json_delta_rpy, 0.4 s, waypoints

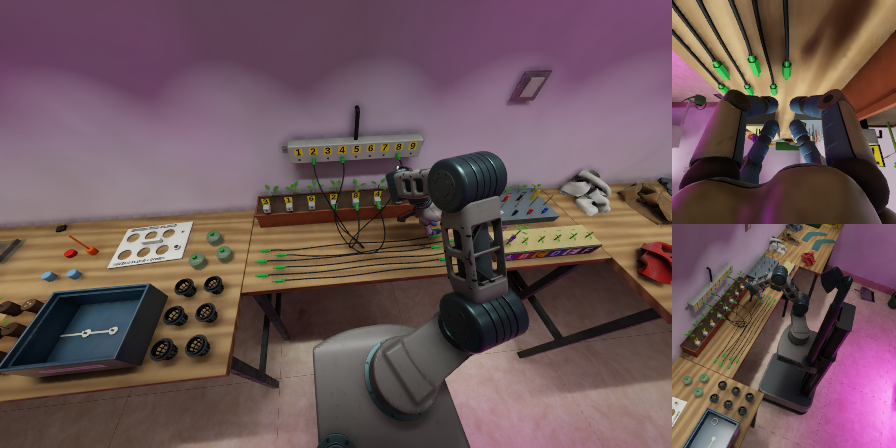R 491 -306 89, -4 -63 -78, 68 -58 44, 29, tips 0 -24 157, 24 0 157, 0 24 158, -24 0 158. Base. Head -8 50. Camera 16 152 727, 64 -9 -77, -14 -99 0

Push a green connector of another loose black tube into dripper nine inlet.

{"arm": {"position": {"x": 4.0, "y": -0.5, "z": -60.3}, "rotation": {"roll": 0.3, "pitch": -0.3, "yaw": 0.7}, "thumb": {"thumb_x": 0.0, "thumb_y": 0.1, "thumb_z": 0.0}, "index": {"index_x": -0.1, "index_y": 0.0, "index_z": 0.0}, "middle": {"middle_x": 0.0, "middle_y": -0.1, "middle_z": 0.0}, "ring": {"ring_x": -0.4, "ring_y": 0.0, "ring_z": 0.6}}, "head": {"pan": 0.0, "tilt": -0.1}}
